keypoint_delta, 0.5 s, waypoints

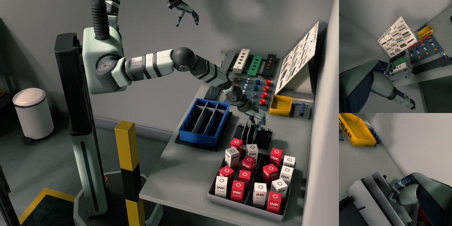R 349 1013 1296, 7 100 0, 98 -7 -18, 0, tips 13 34 104, 18 46 105, 3 44 105, -11 41 103. L 64 731 1780, 0 100 0, -99 0 -16, 81, tips 13 10 103, 18 -89 104, 3 -89 105, -11 -90 102. Base. Camera 1076, -2 58 81, 100 3 0

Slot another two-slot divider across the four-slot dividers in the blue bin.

R493408502499500500500500502t502516493i499491496m500496498r501497498 B500500500
